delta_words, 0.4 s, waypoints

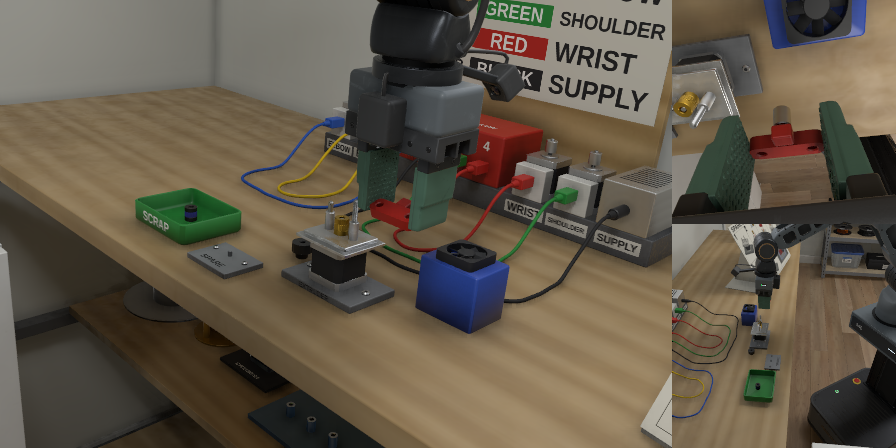R 70 201 583, 0 100 3, 71 2 -71, 45. Camera 1193, 3 36 93, 100 -7 0

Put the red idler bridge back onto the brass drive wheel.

R left 30 up 16 away 53 tipnear 11 tipleft 11 close 12
